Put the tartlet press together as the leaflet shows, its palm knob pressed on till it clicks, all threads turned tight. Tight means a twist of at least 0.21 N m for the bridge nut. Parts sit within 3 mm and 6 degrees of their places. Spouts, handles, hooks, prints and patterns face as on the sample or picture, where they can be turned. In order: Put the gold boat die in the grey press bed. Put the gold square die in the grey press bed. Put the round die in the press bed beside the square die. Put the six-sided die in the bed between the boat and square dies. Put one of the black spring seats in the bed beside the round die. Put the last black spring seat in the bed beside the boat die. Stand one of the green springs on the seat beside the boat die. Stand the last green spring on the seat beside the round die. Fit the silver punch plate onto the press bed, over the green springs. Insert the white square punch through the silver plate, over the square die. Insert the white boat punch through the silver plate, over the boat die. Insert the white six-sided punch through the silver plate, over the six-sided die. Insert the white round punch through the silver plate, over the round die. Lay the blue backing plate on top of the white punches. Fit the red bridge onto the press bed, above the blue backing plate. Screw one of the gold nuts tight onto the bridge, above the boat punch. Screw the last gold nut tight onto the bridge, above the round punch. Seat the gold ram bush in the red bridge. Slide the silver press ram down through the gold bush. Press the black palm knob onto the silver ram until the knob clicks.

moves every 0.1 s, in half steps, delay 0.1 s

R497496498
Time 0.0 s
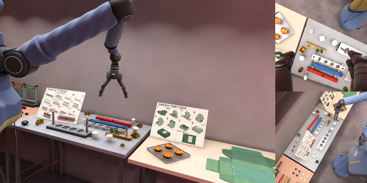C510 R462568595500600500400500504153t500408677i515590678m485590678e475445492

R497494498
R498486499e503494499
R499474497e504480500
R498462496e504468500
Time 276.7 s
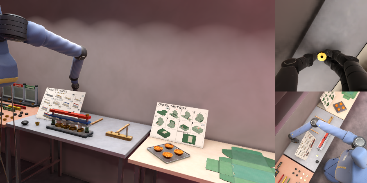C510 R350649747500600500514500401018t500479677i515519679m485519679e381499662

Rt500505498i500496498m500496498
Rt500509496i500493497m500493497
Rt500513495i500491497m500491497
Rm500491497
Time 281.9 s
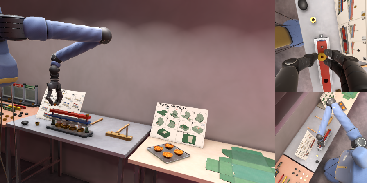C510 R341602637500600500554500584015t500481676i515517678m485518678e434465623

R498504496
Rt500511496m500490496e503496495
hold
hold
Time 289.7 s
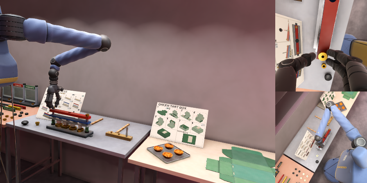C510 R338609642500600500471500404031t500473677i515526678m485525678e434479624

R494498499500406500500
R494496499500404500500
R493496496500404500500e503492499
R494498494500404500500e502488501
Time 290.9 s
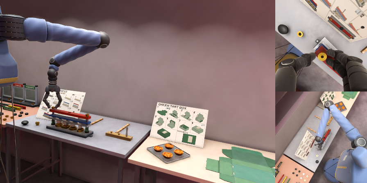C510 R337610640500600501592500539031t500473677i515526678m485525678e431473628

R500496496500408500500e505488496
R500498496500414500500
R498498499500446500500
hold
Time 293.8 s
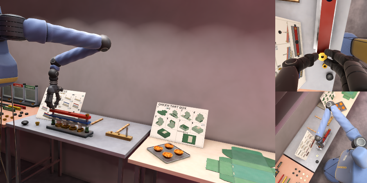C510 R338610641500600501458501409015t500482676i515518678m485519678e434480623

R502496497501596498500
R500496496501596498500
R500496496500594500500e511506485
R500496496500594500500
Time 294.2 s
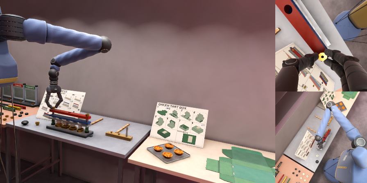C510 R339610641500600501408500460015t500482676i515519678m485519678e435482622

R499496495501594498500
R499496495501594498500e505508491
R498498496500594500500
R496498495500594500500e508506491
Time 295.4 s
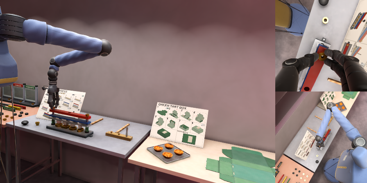C510 R338610639500600501509499600015t500482676i515519678m485519678e436487620

hold
hold
R499496497500498500500t500509497i500491497m500491497
R499496497500496500500t500504499i500496499m500496499
R499496497498496499500t500499500i500501500m500501500
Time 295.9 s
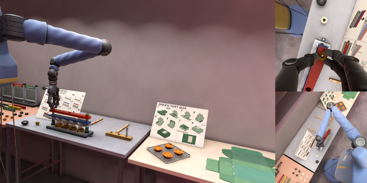C510 R338610639500600501510499600015t500482676i515519678m485519678e436487620

R499498497498494499500t500498500i500502500m500502500
R498498499500484500500t500497500i500503500m500503500
R499498497500472500500t500496500i500504500m500504500
R499496497500446500500t500495500i500505500m500505500e504494493
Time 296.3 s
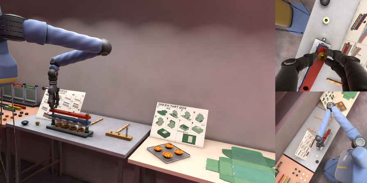C510 R338610639500600500500500600021t500479676i515522678m485521678e436487620

R500496500500420500500t500495500i500505500
R500496500500408500500i500502500m500502500e503490495
R500498500500406500500
R501496503500406500500
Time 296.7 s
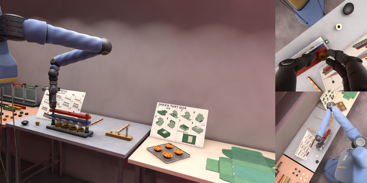C510 R339610639500600500451500587030t500474676i515526678m485525678e436485620

R501496503501408498500e501490498
R499496502501408498500
R497496501500406500500
R497498501500406500500e506492494
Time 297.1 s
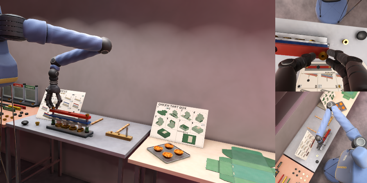C510 R339609640500600501406500534031t500473676i515526678m485525678e436483621

R499498502500406500500
R496498502498406499500e498490503
R496498502498408499500
R495496501500408500500
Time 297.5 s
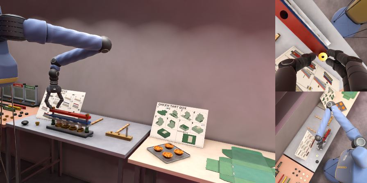C510 R339609641500600500407500463031t500473676i515526678m485525678e435481622

R495496501500406500500e503490499
R496498500500406500500
R494498499500408500500e499490502
R494498499500408500500
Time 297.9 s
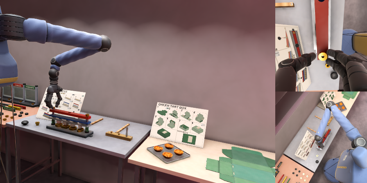C510 R339609641500600500462500408031t500473676i515526678m485525678e434479623

R494496499500406500500
R494496499500406500500e500492500
R494498499500406500500
R494498499500408500500e502490501
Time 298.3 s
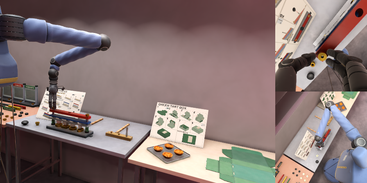C510 R338609642500600500532500405031t500473676i515526678m485525678e433478625

R493498496500408500500
R494498494500406500500
R496498495500406500500e503490499
R496496495500408500500
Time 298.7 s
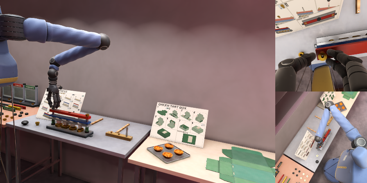C510 R337610641500600500587500450031t500473676i515526678m485525678e432476626

R496496495500408500500
R497498494500406500500e504490498
R499498495500406500500
R499496495500406500500
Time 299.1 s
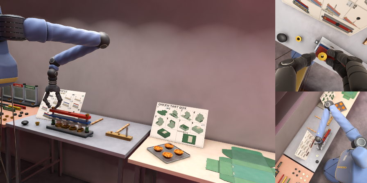C510 R337609640500600501598500519031t500473676i515526678m485525678e431473628

R499498495500406500500e506494494
R500498496500408500500
R499498497500410500500e504490498
R499496497500438500500
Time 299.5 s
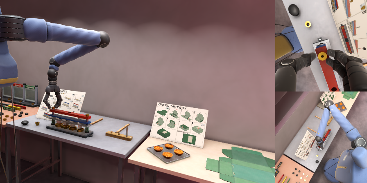C510 R337609639500600501562500579031t500473676i515526678m485525678e430472628

hold
hold
hold
Rt500505500i500495500m500495500
R497498498500504500500
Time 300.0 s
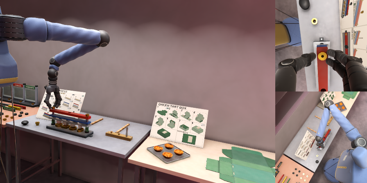C510 R338609639500600501546499589030t500473676i515526678m485525678e430470628

R497498498500510500500i500495500m500495500
R497498498501518498500t500505500i500494500m500495500
R496498500501548498500t500505500i500499500m500500499
R495498501500578500500
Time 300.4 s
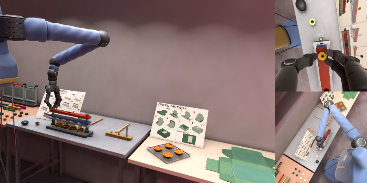C510 R337609639500600501557499582019t500479677i515521679m485521679e430471628

R495498501500592500500t500502499i500496499m500496499e509510493
R496498502500594500500t500507497i500491497m500492498
R496498502500594500500t500512495i500488496m500488497e510508492
R496498502500594500500t500512495
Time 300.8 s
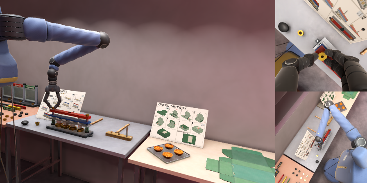C510 R337610640500600500596500527016t500481676i515519678m485519678e430473628

R496498502501594498500t500513495i500489496m500489497
R496498502501594498500e509508493
R499498502502594501500t500512495
R499498502502596501500e513508486
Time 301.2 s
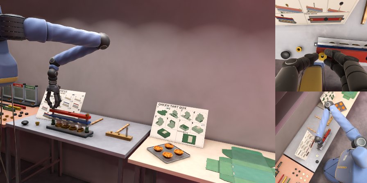C510 R337609641500600500590500457015t500482676i515518678m485519678e431475627

R499498502501596498500
R501496503501594498500
R501498503500594500500e512510484
R502498501502594501500
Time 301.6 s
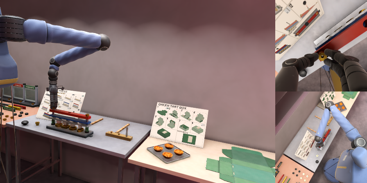C510 R338610641500600500538500408015t500482676i515518678m485519678e432477626

R501498498503594499500e511508485
R501498498501594498500
R501498498500596500500
R501498498500596500500e514506485
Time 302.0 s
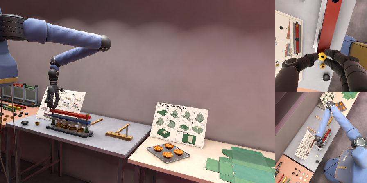C510 R338610641500600500468500405015t500482676i515518678m485519678e433479624

R502498497501594498500
R502498497501594498500
R500498496500594500500e512510484
R500498496500594500500
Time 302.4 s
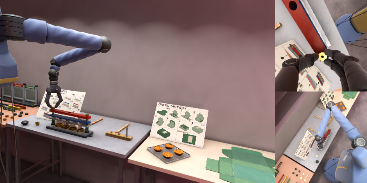C510 R339610641500600500413500451015t500482676i515518678m485519678e435481622

R500498496501594498500
R499498495501594498500e508508491
R499498495500594500500
R498498496500594500500e506506490
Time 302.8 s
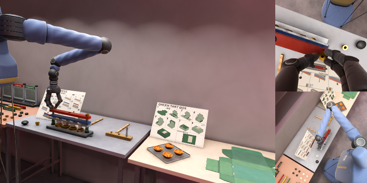C510 R339610640500600501402500521015t500482676i515518678m485519678e436483621

R496498495500594500500i500490497m500488496
R496498495501596498500
R496498495501596498500e506508494
R496498495500594500500
